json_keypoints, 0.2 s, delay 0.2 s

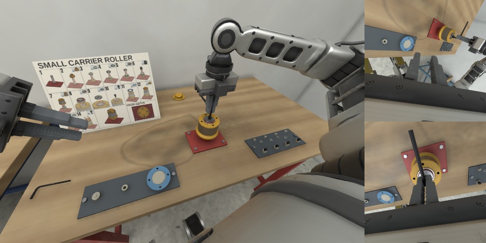R 363 -271 158, 0 0 -100, -19 -98 0, 5. L 352 78 240, 0 -71 -71, 0 -71 71, 22. Base. Camera 113 -37 420, 64 -32 -70, -45 -89 0
{"right": {"points": [363.7, -271.2, 278.1, 365.9, -258.9, 158.1, 361.1, -283.7, 158.1]}, "left": {"points": [352.3, 162.9, 324.6, 352.0, 63.4, 254.4, 352.1, 92.9, 224.9]}, "base": [0.0, 0.0, 0.000]}

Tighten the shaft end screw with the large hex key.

{"right": {"points": [359.0, -276.7, 275.0, 368.1, -272.7, 155.0, 349.6, -280.3, 155.0]}, "left": {"points": [352.6, 162.9, 324.5, 352.4, 63.3, 254.3, 352.5, 92.8, 224.8]}}
